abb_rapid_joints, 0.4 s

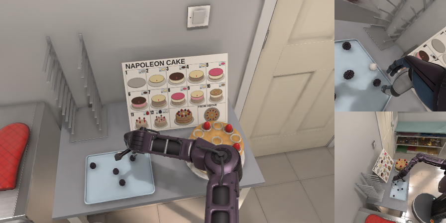R joints 88 15 -105 84 58 -50 59, 573 65 875, -1 0 -100, 90 44 0, 31, tips 12 17 104, 20 61 105, 6 62 105, -8 34 56, -18 33 50. Torso joints 631. Base. Camera 43 -89 1721, 65 3 -76, 3 -100 -1
MoveAbsJ [88.2,14.8,-105.2,83.8,58.1,-50.0,58.6], vmax, fine, tool0;
g_MoveTo 31.3;
Set_thumb [12.2,17.5,104.3];
Set_index [20.2,61.0,105.0];
Set_middle [5.5,61.7,105.0];
Set_ring [-8.0,33.9,55.6];
Set_little [-18.2,32.7,50.3];
Set_torso [630.7];
Set_base [0.0,0.0,0.0];

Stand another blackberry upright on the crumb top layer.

MoveAbsJ [86.3,13.8,-105.5,82.1,55.8,-49.3,59.3], vmax, fine, tool0;
g_MoveTo 31.1;
Set_thumb [12.4,17.4,104.2];
Set_ring [-8.0,33.9,54.9];
Set_little [-18.1,32.8,50.3];
Set_base [-0.1,0.1,0.0];
